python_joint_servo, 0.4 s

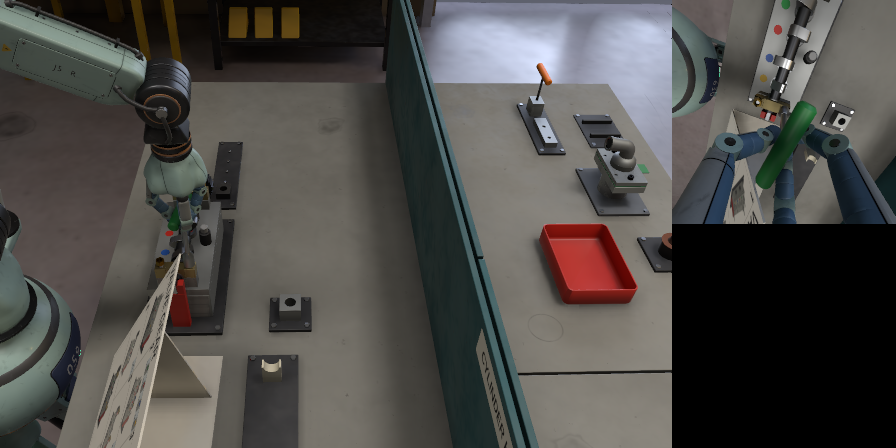R joints -5 -10 121 4 63 14, 309 46 245, -4 7 -100, 98 -18 -5, 4, tips 0 -12 146, 9 6 146, -6 4 146. Torso joints 285. Base. Camera 497 -758 977, 6 73 -68, 100 -6 3
arm.servo_j([-0.095, -0.171, 2.114, 0.064, 1.105, 0.252])
arm.gripper.move(0.004)
arm.move_thumb(0.000, -0.012, 0.146)
arm.move_index(0.009, 0.006, 0.146)
arm.move_middle(-0.006, 0.004, 0.146)
torso.move(0.285)
base.move(0.000, 0.000, 0.000)

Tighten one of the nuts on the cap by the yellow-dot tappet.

arm.servo_j([-0.101, -0.217, 2.162, 0.055, 1.037, 1.137])
arm.gripper.move(0.000)
arm.move_thumb(0.001, 0.002, 0.139)
arm.move_index(0.000, -0.007, 0.139)
arm.move_middle(-0.001, -0.001, 0.143)
